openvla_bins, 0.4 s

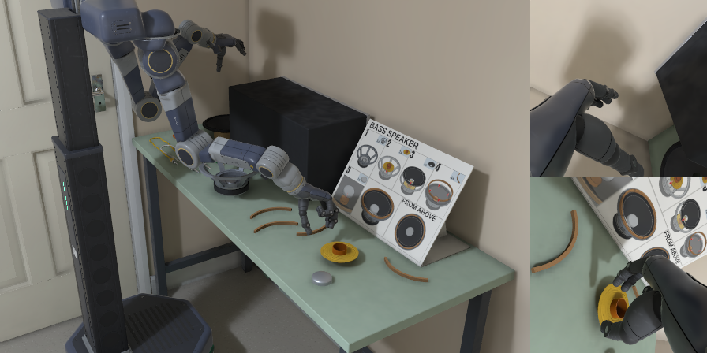R 150 139 1666, 19 97 12, 86 -22 45, 52, tips 15 13 124, 24 80 125, 6 80 125, -10 40 66, -21 39 60. L -127 -434 2247, 15 57 81, -76 58 -28, 96, tips 15 12 123, 21 -106 124, 4 -106 125, -13 -107 122, -28 -104 102. Base. Camera 930, 0 -90 -44

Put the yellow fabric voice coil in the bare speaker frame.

143 134 117 128 128 128 139 128 128 128 128 128 128 128 128 128 128 128 128 128 128 128 128 128 128 128 128 128 255 128 128 128 128 128 128 128 128 128 128 128 128 128 128 128 128 128 128
